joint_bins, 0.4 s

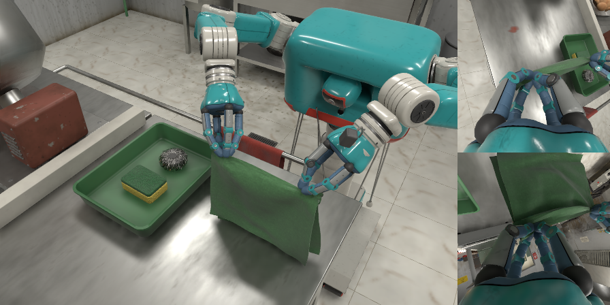R joints 115 37 -77 53 103 -56 -13, 709 -48 193, 59 46 -67, 32 63 71, 1, tips 0 -8 124, 8 0 125, 0 6 127, -8 0 125. L joints 107 46 -66 60 -84 60 -16, 710 125 194, 60 -46 -66, 31 -63 71, 0, tips 0 5 124, 9 0 124, 0 -9 124, -5 0 123. Torso joints 267. Camera 1172 270 672, -63 -42 -65, -55 83 0

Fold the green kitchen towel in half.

130 113 135 93 128 130 103 0 128 128 128 128 128 128 128 128 128 128 128 128 134 113 131 94 129 124 104 0 128 128 128 128 128 128 128 128 128 128 128 128 128
